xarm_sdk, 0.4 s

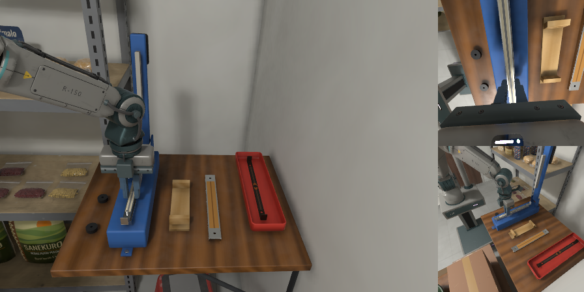R 513 265 86, 0 0 -100, 100 -2 0, 15. Base. Camera 636 -307 575, 12 84 -53, 99 -10 7
arm.set_servo_cartesian([512.9, 265.5, 85.6, -179.8, 0.0, 88.8])
arm.set_gripper_position(115)
base.move(0.0, 0.0, 0.0)

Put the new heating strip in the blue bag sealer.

arm.set_servo_cartesian([512.9, 265.5, 80.5, -179.9, 0.0, 88.8])
arm.set_gripper_position(68)
base.move(-0.2, 0.0, 0.0)
